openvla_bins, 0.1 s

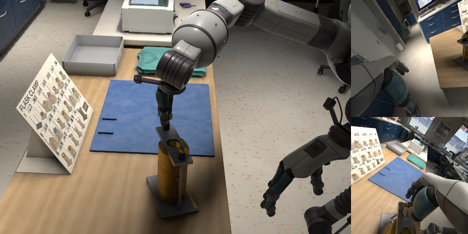R -35 -2 1387, -7 84 53, 3 -53 85, 27, tips 22 35 153, 33 83 155, 9 81 154. L 273 184 1021, -5 84 54, 91 -18 36, 119, tips 22 14 152, 30 -130 154, 6 -130 154. Base. Camera 1019, 4 -84 -54

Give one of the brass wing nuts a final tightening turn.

130 120 123 129 121 123 24 128 128 128 128 128 128 128 128 128 128 128 128 128 128 128 255 128 128 128 128 128 128 128 128 128 128 128 128
